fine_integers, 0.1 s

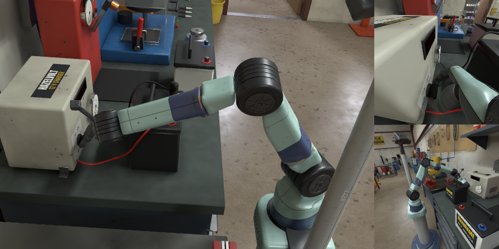R 110 663 86, 9 57 -82, 99 -16 0, 38, tips 15 20 124, 23 73 125, 6 74 125, -10 41 65, -21 39 58. Camera -771 371 824, 80 -1 -60, 3 -100 6
10951,66342,8554,-20297,-17359,-6463,3812,1504,2027,12418,2350,7252,12547,617,7427,12527,-996,4055,6473,-2124,3942,5848

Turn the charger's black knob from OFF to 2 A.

10997,66344,8547,-20301,-17126,-5959,2231,1714,4207,11914,2274,6240,12326,613,6397,12233,-996,4055,6173,-2106,3938,5655
